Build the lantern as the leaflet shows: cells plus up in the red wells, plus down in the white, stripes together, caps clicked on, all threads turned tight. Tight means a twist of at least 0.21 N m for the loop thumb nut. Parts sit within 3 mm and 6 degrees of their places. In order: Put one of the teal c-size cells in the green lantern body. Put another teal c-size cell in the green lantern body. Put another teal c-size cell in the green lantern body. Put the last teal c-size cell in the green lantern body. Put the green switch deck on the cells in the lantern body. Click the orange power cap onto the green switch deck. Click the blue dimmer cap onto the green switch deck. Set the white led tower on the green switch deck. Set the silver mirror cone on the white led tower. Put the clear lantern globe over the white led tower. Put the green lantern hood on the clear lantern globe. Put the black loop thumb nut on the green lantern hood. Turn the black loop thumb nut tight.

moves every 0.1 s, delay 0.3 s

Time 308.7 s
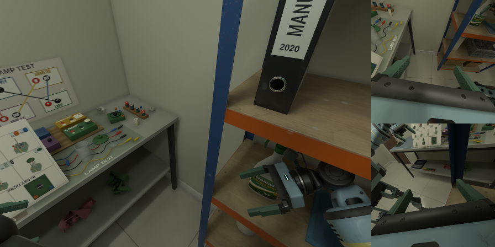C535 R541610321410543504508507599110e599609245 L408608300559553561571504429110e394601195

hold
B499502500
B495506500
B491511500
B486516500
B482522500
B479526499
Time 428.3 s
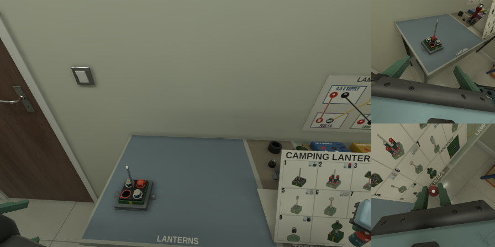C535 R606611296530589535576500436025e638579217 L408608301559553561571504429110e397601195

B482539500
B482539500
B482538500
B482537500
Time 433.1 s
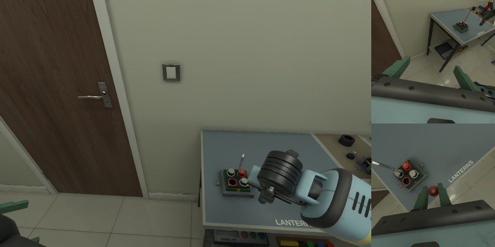C535 R560621331525589538584500446025e609582260 L408608301559553561571504429110e394601195

R469507523500497501500
R480505515
R491502507501499500500
R498500502
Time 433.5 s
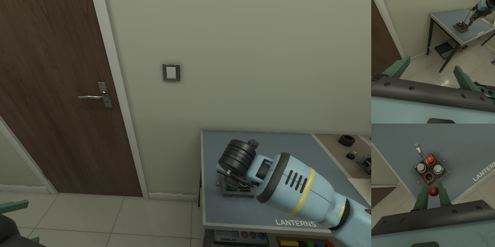C535 R542626345523589539587499450025e590583273 L408608301559553561571504429110e394601195

hold
hold
R507502507
R514504514499500501500
R519507519
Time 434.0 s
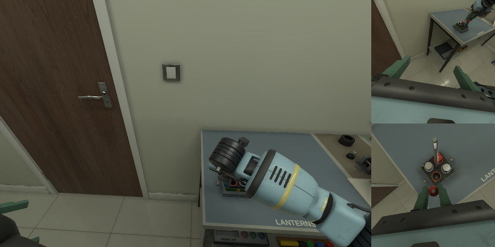C535 R538626348523589540587500451025e584582275 L408608301559553561571504429110e394601195

R519511519
R512514512
R504514504
R500509500
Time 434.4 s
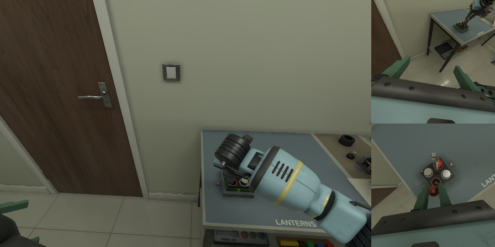C535 R543628353522589539587500451025e585582275 L408608301559553561571504429110e394601195

hold
hold
hold
R500502499
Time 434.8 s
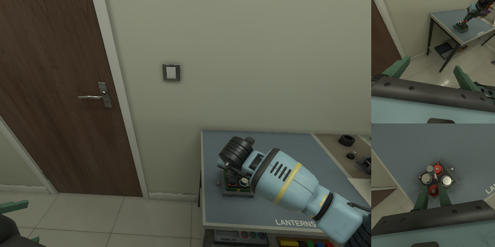C535 R546634356522589539587500451025e584583275 L408608301559553561571504429110e394601195

R500504499
R499506500
R499506500
R500506500
R500504500
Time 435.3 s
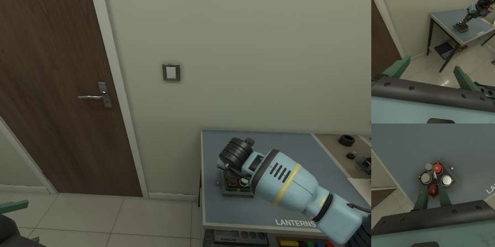C535 R546635356522589539587500451025e584583275 L408608301559553561571504429110e394601195

hold
hold
R500508500
R500515500
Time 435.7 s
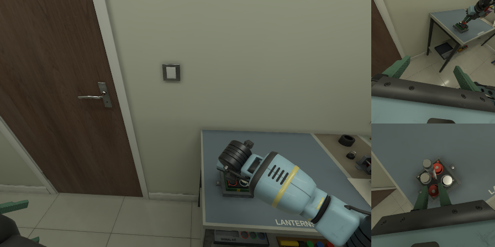C535 R546637356522589539587500451025e583584275 L408608301559553561571504429110e394601195

R500515499
R500510500500500499510
R500505500500500499507
hold
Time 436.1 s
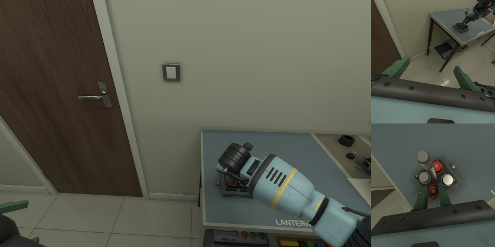C535 R546640356522589539587500451025e582586274 L408608301559553561571504429110e394601195

hold
hold
hold
R498489497
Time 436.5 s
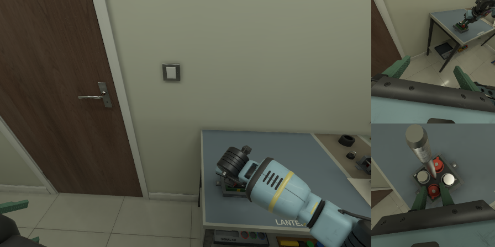C535 R546643356523589539587499451032e582587274 L408608301559553561571504429110e394601195

R496477493500499500500
R498466489501495501500
R504461486501491500500
R514456491501486500500
R524453499502481500500
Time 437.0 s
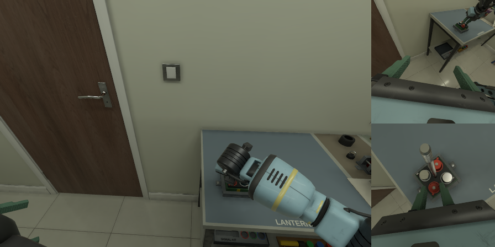C535 R545636354522589540588500453032e584585274 L408608301559553561571504429110e394601195

R529451502502479501500
R529451502502479501500
R528451501503479500500
R527452501503479500500
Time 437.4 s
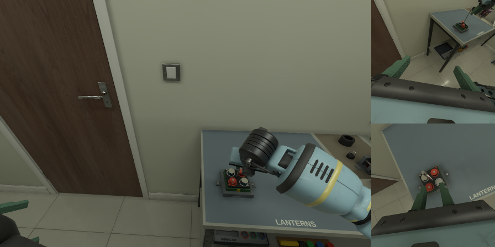C535 R552617351511588547597501475032e598578271 L408608301559553561571503429110e394601195

R528451501502479501500
R528452501502478501500
R529454501502478500500
R530459500503478500500
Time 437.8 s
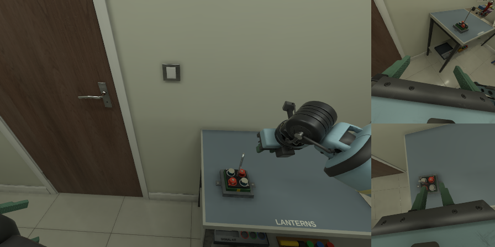C535 R565595351495586551600502507032e612568264 L408608301559553561571504429110e394601195

R533469499503477501500
R536481499503478500500
R530491500502482500500
R520497500501488500500
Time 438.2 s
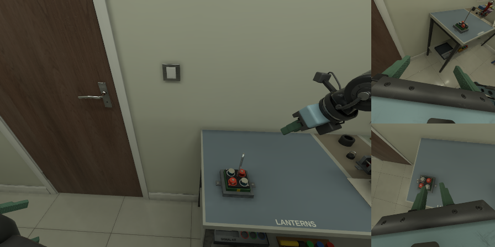C535 R578576351477583550592501539032e620559259 L408608301559553561571504429110e394601195

R510500500501494500500
hold
hold
hold
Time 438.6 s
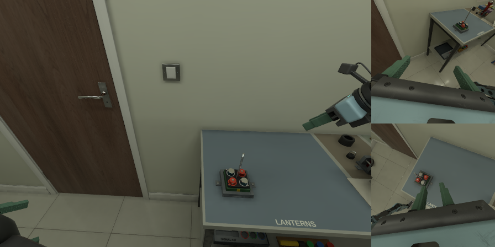C535 R589572351466582546580500560032e623557256 L408608300559553561571504429110e394601195

hold
B501499500
B501497500
B501496501
B502494501
B502493501
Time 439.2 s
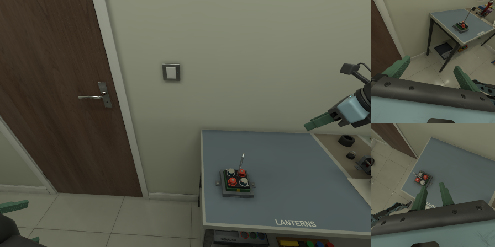C535 R589572351465582546580500560032e623557256 L408608301559553561571503429110e394601195

B503492501
B503491501
B504489501
B504488502
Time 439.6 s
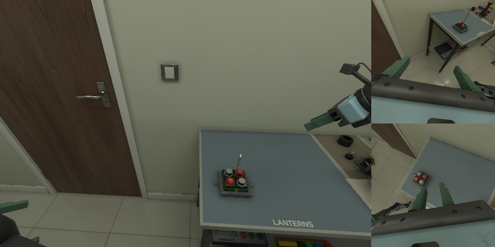C535 R589572351465582546580500560032e623557256 L408608301559553561571504429110e394601195

B505487502
B505485502
B505484502
B506483503
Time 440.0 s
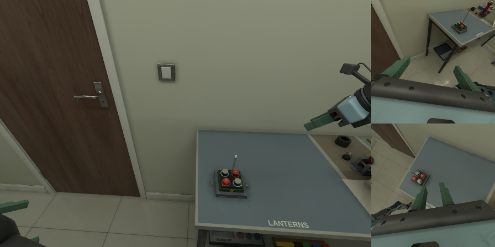C535 R589572351465582546580500560032e622557256 L408608301559553561571504429110e393601195

B507482503
B507480503
B507479503
B507478503
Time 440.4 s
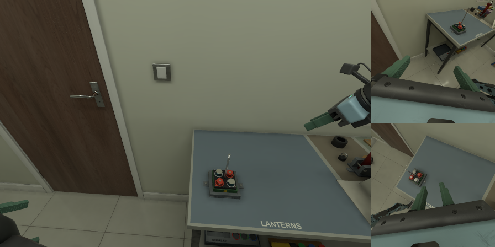C535 R589572351465582546580500560032e622557256 L408608301559553561571504429110e393601195

B508477503
B508476503
B509475503
B509474504
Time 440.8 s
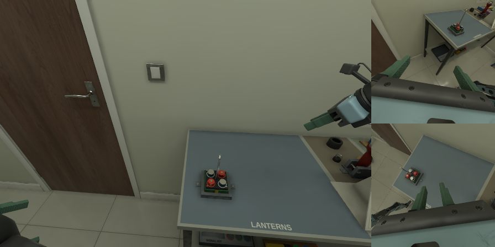C535 R589572351465582546580500560032e622557256 L408608301559553561571504429110e393601195

B510473504
B510472504
B510470504
B510469504
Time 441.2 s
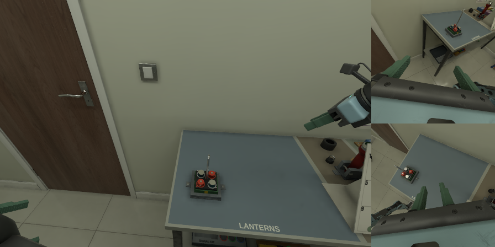C535 R589572351465582546580500560032e622557256 L408608301559553561571504429110e392601195

B511469504
B511468505
B512467505
B512466505
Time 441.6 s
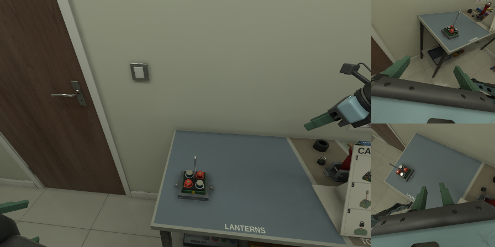C535 R589572351465582546580500560032e621557256 L408608301559553561571504429110e392601195

B512466505
B512465505
B512464505
B513464505
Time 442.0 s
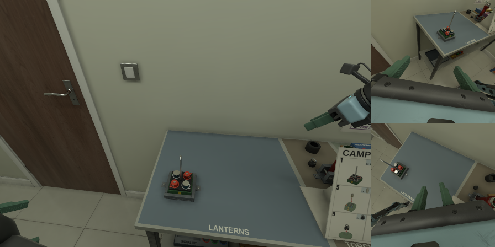C535 R589572351465582546580500560032e621557256 L408608301559553561571504429110e392601195

B513463505
B513463505
B513462505
B513461505
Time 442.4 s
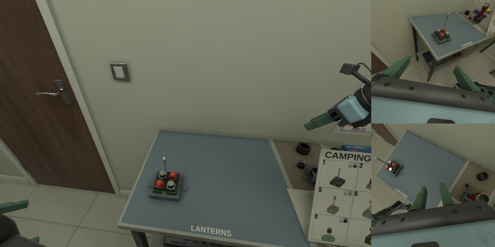C535 R589572351465582546580500560032e621557256 L408608301559553561571504429110e392601195

B514461506
B514461506
B514460505
R500500500 B514460505
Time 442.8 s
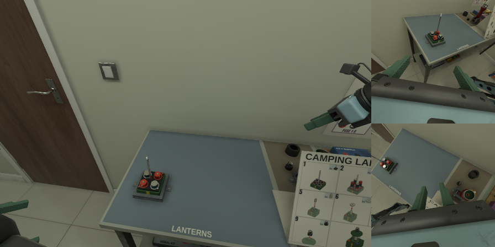C535 R589572351465582546580500560032e621557256 L408608301559553561571504429110e392601195

B514460506
B514460506
B514459506
B514459506
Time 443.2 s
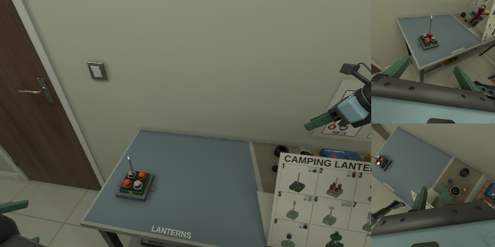C535 R589572351465582546580500560032e621557256 L408608301559553561571504429110e392601195

B514459506
B515459505
B515459505
B514460506
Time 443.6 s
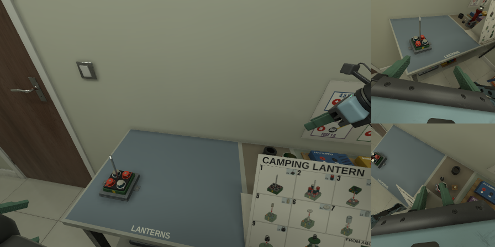C535 R589572351465582546580500560032e621557256 L408608301559553561571504429110e392601195

B514460506
B514460506
B514459506
B514460505
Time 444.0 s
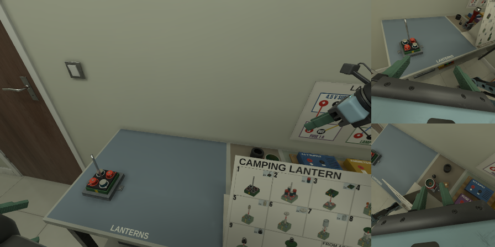C535 R589572351465582546580500560032e621557255 L408608300559553561571504429110e391601195

B514460505
B514461506
B514461506
B513461505
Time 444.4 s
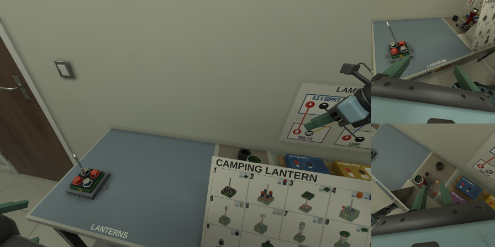C535 R589572351465582546580500560032e621557256 L408608301559553561571504429110e391601195

B513462505
B513463505
B513463505
B513463505
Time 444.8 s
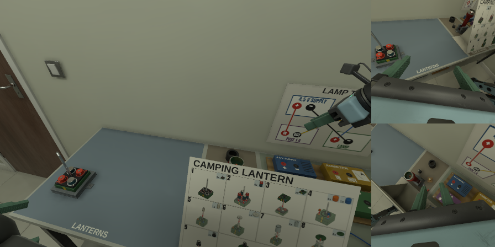C535 R589572351465582546580500560032e621557256 L408608301559553561571504429110e392601195

B512464505
B512465505
B512466505
B512467505
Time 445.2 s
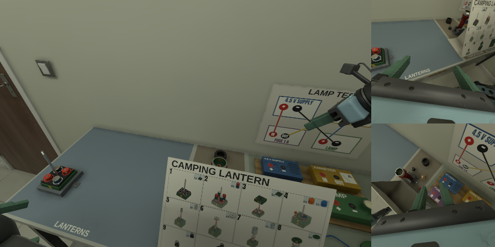C535 R589572351465582546580500560032e621557256 L408608301559553561571504429110e392601195

B512467505
B511468505
B511469504
B510470504
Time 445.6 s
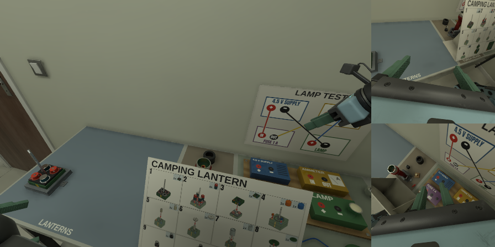C535 R589572351465582546580500560032e621557256 L408608301559553561571504429110e392601195

B510470504
B510471504
B510473504
B509474504
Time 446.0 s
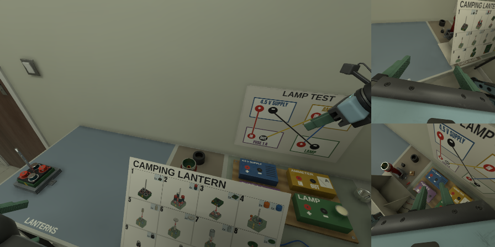C535 R589572351465582546580500560032e621557256 L408608301559553561571504429110e392601195

B509475503
B508476503
B508477503
B508478503
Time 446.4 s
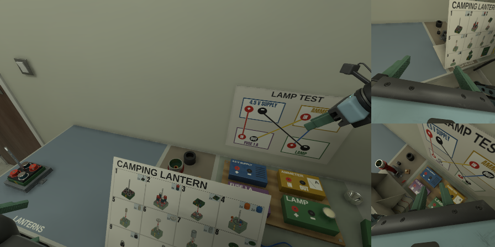C535 R589572351465582546580500560032e622557256 L408608300559553561571504429110e392601195

B507479503
B506480503
B506482503
B506483503
